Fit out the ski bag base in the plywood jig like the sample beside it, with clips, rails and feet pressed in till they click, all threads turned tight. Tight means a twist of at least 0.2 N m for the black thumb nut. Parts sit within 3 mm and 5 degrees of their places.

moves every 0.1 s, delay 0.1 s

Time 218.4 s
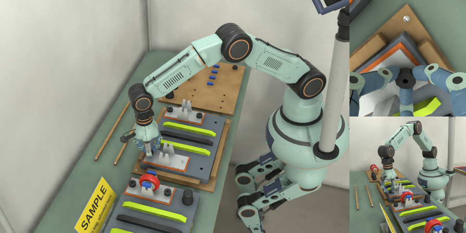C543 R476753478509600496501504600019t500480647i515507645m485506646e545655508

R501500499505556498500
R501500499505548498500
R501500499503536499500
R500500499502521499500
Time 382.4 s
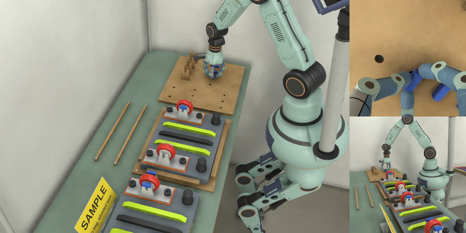C543 R543761608499600500528500596018t500497645i521512646m479511646e576632564

R494467485
R489463472
R484464460
R481469452
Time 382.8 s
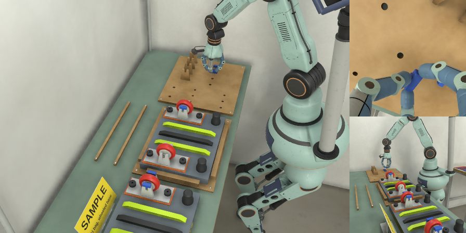C543 R540747599499600501528500596018t500497645i521512646m479511646e581625554

R479474447
R479479444
R477482443
R477485443
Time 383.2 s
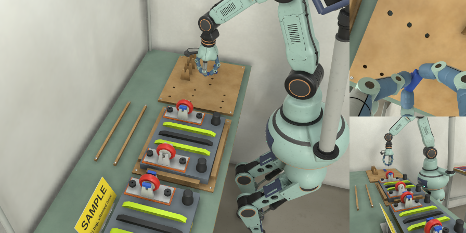C543 R531736576499600501528499596018t500497645i521512646m479511646e588619540

R477487441499501500500
R476489441
R476490442
R476492441
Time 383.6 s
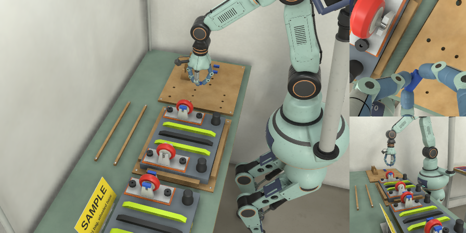C543 R521730550500600501529499596018t500497645i521512646m479511646e591618533

R476494441t500504498m508497497
R476495440
R476496439
R476497440
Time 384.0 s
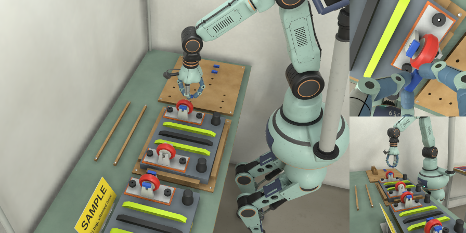C543 R511727524500600501529499596018t500497645i521512646m479512646e586619529

R476499440
R476501439
R476502439
R476504439
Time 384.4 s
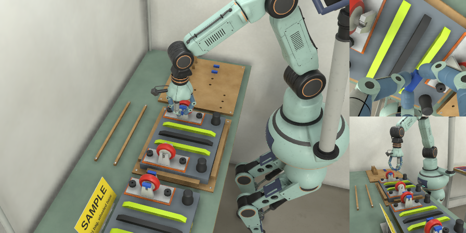C543 R501726498500600500529500596018t500497645i521512646m479512646e577624522

R476506441
R477510442
R480513450
R486514466
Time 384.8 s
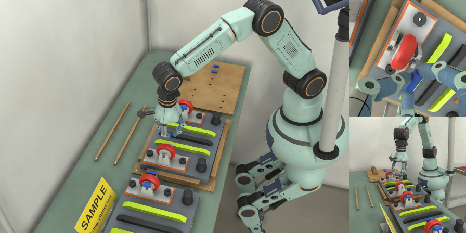C543 R492729473500600500529500596018t500497645i521512646m479512646e565633510

R493511482
R497507493
R499508499
R500512501
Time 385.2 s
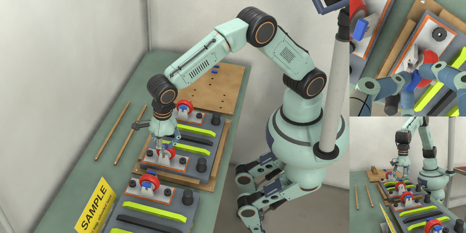C543 R489733465500600500529500596018t500497645i521512646m479512646e560639504

R500512500
R500509500
R500505500
R500502500
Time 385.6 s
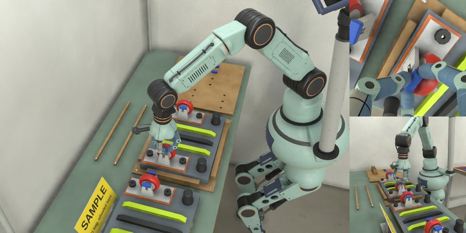C543 R489738465500600500529500596018t500497645i521512646m479512646e559640504

hold
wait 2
R500501499m509498497
R500502498502499499500
R499503498503499499500
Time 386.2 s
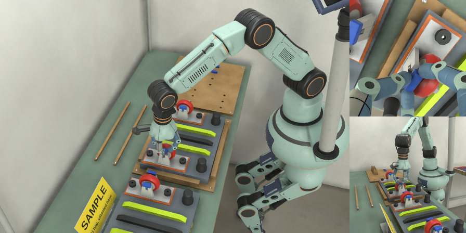C543 R489738465500600500529500596018t500497645i521512646m480512646e558641504

R499504499
R500504500
R501504500
R500504500
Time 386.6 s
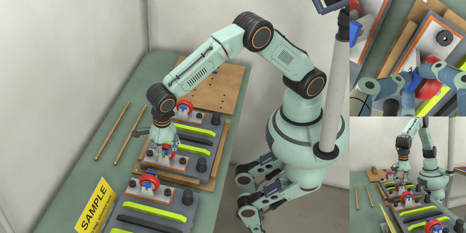C543 R489739465501600502528498596018t500497645i522512646m480513646e557642502

R500503500t500503499m508496497
hold
hold
hold
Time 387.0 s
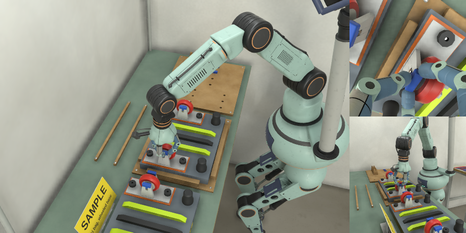C543 R489741465501600502528498596018t500497646i521512646m480512646e557643502

Rt500502499i496499499m504498499
Rt500500499i499500500m501500500
Rt500498500i502501500m498501500
Rt500496500i504502500m497502500
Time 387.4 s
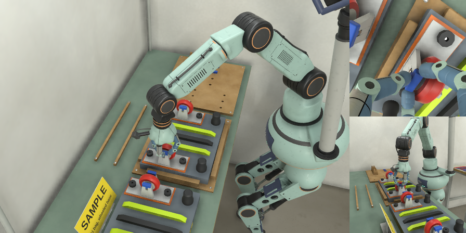C543 R489741465501600502528498596020t500496646i522512646m479513647e557643502

Rt500483501i509506500m491505500
Rt500479501i509506501
Ri504503501m496502500
Ri498499500m502498500
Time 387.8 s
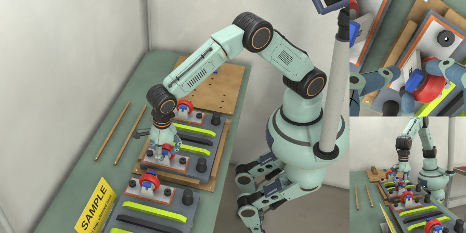C543 R489741465501600502528498596045t500478647i530517646m471517647e557643502

R500495500i494497500m506496500
R500487500i493496500
R500485502499500500500
R501492505498500500500
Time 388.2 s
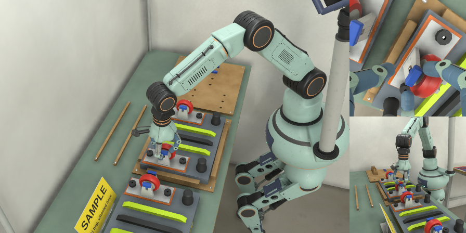C543 R489737465501600502528498596039t500473647i525514647m476514647e558642503

R501499506498500500500
hold
hold
hold
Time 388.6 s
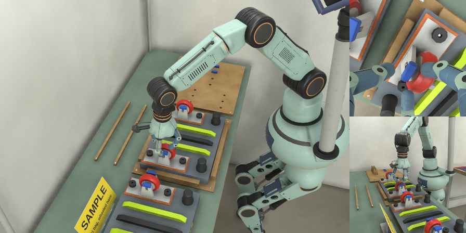C543 R489736467500600500528500596037t500473647i523513647m477513647e559640505

Rt500505500i496498500m504497500
hold
Rt500505500i495497500m505498500
Rt500505500i495497500m505498500
Rt500505500i495497500m505498500
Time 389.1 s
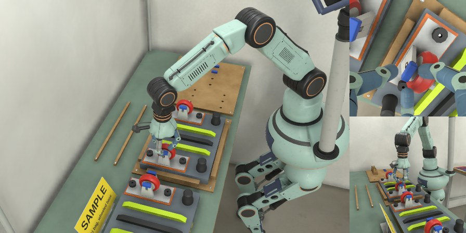C543 R489736466501600500528500596028t500478647i520511647m481511647e559640505

Rt500505500i495497500m505497500
Rt500505500i495497500m505497500
Rt500505500i495497500m505497500
Rt500505500i495497500m505497500
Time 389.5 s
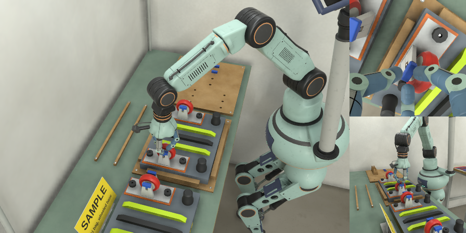C543 R489736466501600500528500596016t500485647i514508647m486508647e559640505

Rt500505500i495497500m505497500
Rt500505500i495497500m505497500
Rt500505500i495497500m505497500
R500501500t500502500i498499499m502499499
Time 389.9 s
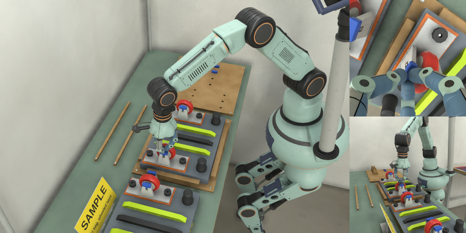C543 R489736466501600500528500596003t500491647i508505647m492505647e559640505

R500503500t500507496i491495494m509494494
R500504500t500505497i493496496m507496496
R500505500m506496497
R500505500
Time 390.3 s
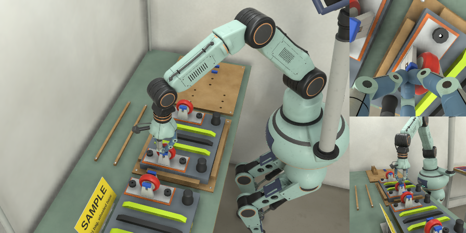C543 R489737466501600500528500596000t500493647i506504647m494504647e559640504

R500506500
R500508500
R501510500t500505498
R501512500
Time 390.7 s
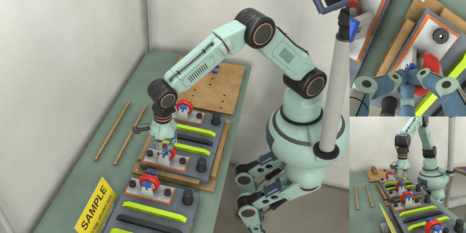C543 R489738467500600500528500596000t500492647i506503646m494503646e558641504

R500514499t500505498i495497498m505498498
R500516499i495498498
R500518499t500505498
R500519499m505498498
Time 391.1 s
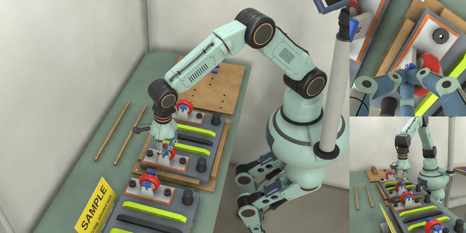C543 R489738467500600500528500596000t500492647i506503646m494503646e558641504

R500521499
R498502499500500500500t500504498
R499501499500500499500t500509495i489495495m511495495
Rt500517490i480489486m520489486
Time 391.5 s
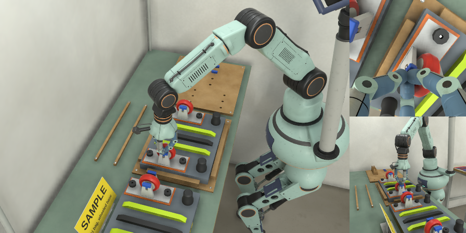C543 R488738466500600500528500596000t500492647i506503647m493503646e558641504

Rt500522486i473485479m527485479
Ri473485479
hold
hold
R501498500t500515489i480489484m519489484
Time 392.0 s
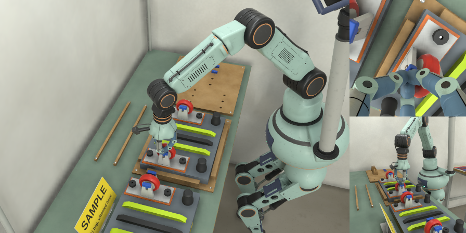C543 R489738467500600500528500596000t500494646i505503646m495503646e558641504

R502492500t500497497i499500495m501499495
R501490500t500480500i517511500m483509500
R501491502t500477501i521514502m478512502
R503492509i518511503m481511503
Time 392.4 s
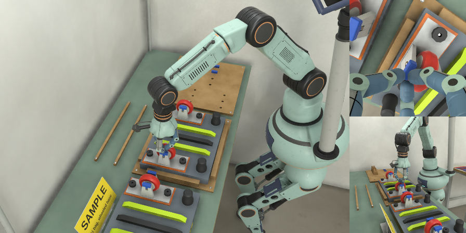C543 R489735467500600500528500596015t500482645i513507645m487506644e559640505

R507490519m490506501
R513488535t500498500m497502500
R519489550
R522492557
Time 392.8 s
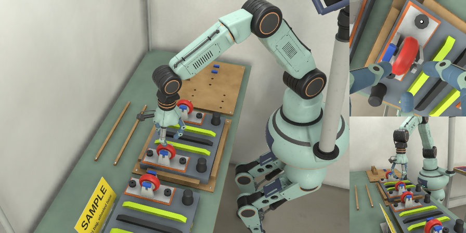C543 R493731478500600499528501596045t500469646i526515647m473514647e564634510

R523495558t500501500m501500500
R523497558i499499500
R522499558
R522500560
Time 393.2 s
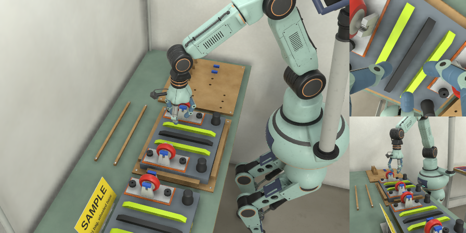C543 R503729504500600499528501596044t500470646i526515647m474514646e575625522

R523501559
R523502558
R523502559
R522503559
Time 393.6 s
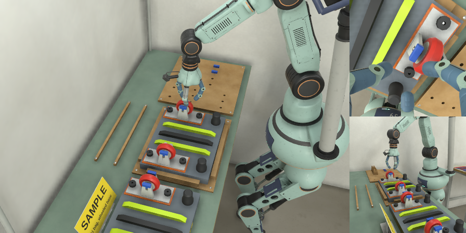C543 R513729529499600499528501596043t500470646i525515647m474514646e585620529

R522505558
R522506559
R522506559
R522507559
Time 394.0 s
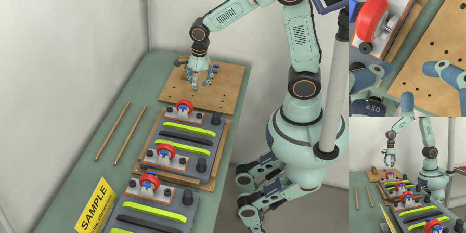C543 R523731555499600499528501596043t500470646i525515647m474514646e590618534

R522509559
R522510559
R521511558
R522513558
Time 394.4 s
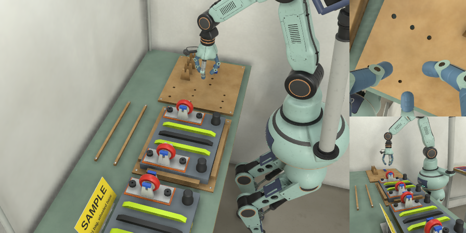C543 R532735580499600499528501596043t500470646i525515647m474514646e589619540

R521515557
R521518557
R520522555500500499500
R517526548
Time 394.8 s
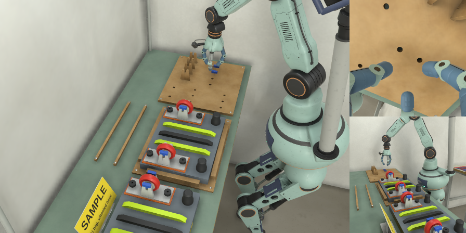C543 R542742605499600499528501596043t500470646i525514647m474514646e584623552

R514530540501500500500
R509525525
R504518512
R501514504
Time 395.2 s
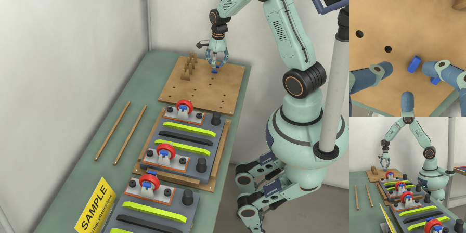C543 R547753620499600499528501596043t500470646i525515647m474514646e580630565

R500512501
R499508499
R499503499
hold
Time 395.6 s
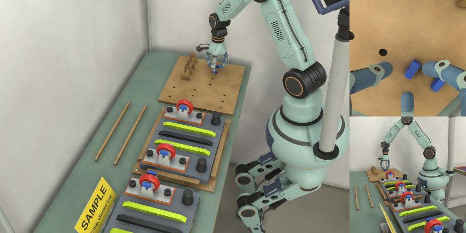C543 R547757620500600499528501596043t500470646i525514647m474514646e578633568

R500500500
hold
R500504501
R499510501
R499513501
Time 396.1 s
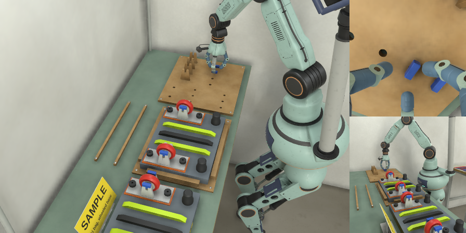C543 R547758620499600500528500596043t500470646i525514647m474514646e578633569

R499512500
R499508500
R500505500
hold
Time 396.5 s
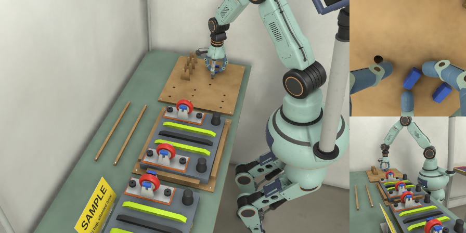C543 R547763620500600500528500596043t500470646i525514647m474514646e576636571

R500501500
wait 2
Rt500504500i495497500m504498500
hold
Rt500504500i495497500m504498500
